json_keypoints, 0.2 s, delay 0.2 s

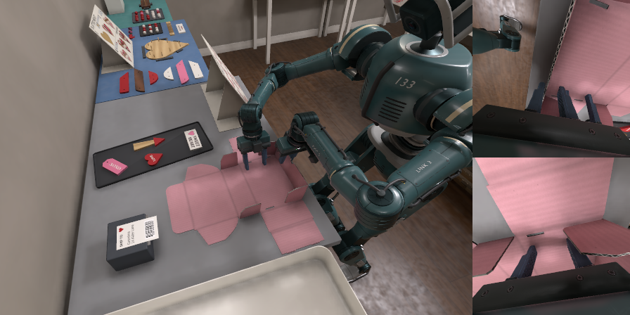R 477 -99 17, -1 21 -98, -100 -6 0, 59. L 381 -46 66, 8 -28 -96, 99 8 6, 26. Base. Camera 695 557 756, -15 -69 -71, -96 27 -5
{"right": {"points": [478.6, -124.9, 134.0, 516.9, -97.0, 16.8, 437.9, -101.9, 16.6]}, "left": {"points": [371.2, -12.2, 180.8, 404.2, -44.5, 67.6, 358.2, -48.0, 64.7]}, "base": [0.0, 0.0, 0.000]}

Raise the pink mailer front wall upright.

{"right": {"points": [477.4, -124.9, 130.0, 515.1, -97.1, 12.6, 435.7, -102.1, 12.9]}, "left": {"points": [380.1, -1.5, 158.4, 392.9, -42.6, 46.0, 373.0, -43.8, 45.9]}, "base": [0.1, 0.0, 0.000]}
